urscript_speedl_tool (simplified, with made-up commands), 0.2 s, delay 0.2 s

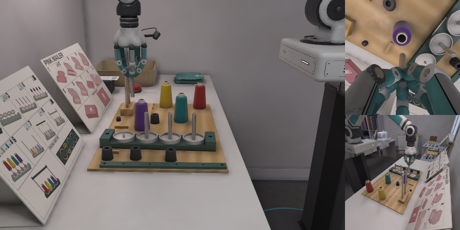R -137 245 1064, 0 100 1, -40 1 -92, 7, tips 0 -11 147, 11 -4 146, 7 10 147, -7 10 147, -11 -4 147. Base. Camera 471, 0 35 94, 100 -1 0

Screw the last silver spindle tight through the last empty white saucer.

speedl(in_tool([-0.013, 0.163, 0.135, 0.01, -0.03, -1.15]), a=5)
rq_move(255)
set_thumb([0.000, 0.000, 0.000])
set_index([0.000, 0.000, 0.000])
set_middle([0.000, 0.000, 0.000])
set_ring([0.000, 0.000, 0.000])
set_little([0.000, 0.000, 0.000])
set_base([0.000, 0.000, 0.00])
